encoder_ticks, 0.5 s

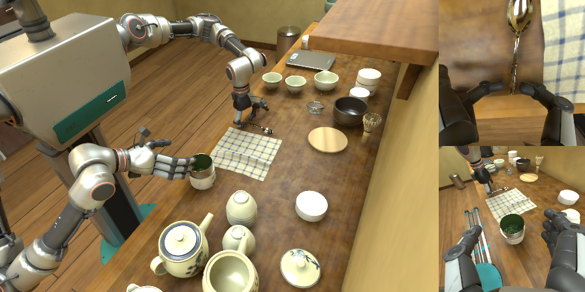R joints 25 30 -35 135 -126 65 -92, 403 18 1026, 36 81 -46, 91 -41 0, 109, tips 0 -64 145, 23 63 147, 0 63 147, -23 63 147. L joints 26 73 -38 114 -113 81 -68, 430 409 861, 12 3 -99, -21 -98 -5, 22, tips 0 21 128, 23 -102 129, 0 -20 131, -23 -101 130. Torso joints 715. Base. Camera 834 -384 1575, -42 60 -68, 86 50 -9
2334,2393,1645,3582,609,2784,1001,109,0,-64,145,23,63,147,0,63,147,-23,63,147,2341,2880,1616,3341,758,2974,1271,22,0,21,128,23,-102,129,0,-20,131,-23,-101,130,715,0,0,2048

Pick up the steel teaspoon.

2335,2393,1645,3582,609,2784,1001,110,0,-65,145,23,63,147,0,63,147,-23,63,147,2340,2879,1615,3339,755,2973,1270,8,0,15,129,23,-102,129,0,-10,131,-23,-103,129,715,0,0,2048
